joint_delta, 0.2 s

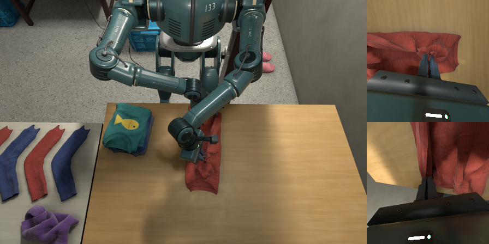R joints 94 13 -109 102 -87 42 -92, 383 104 49, -1 49 -87, -3 -87 -49, 3. L joints 93 -6 -108 47 -95 92 -56, 584 40 73, 13 39 -91, 95 -32 0, 5. Torso joints 329. Base. Camera 817 -41 859, -43 2 -90, 0 100 2

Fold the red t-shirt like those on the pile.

R491517497512485479504501 L487456471471473501490499 B500500500
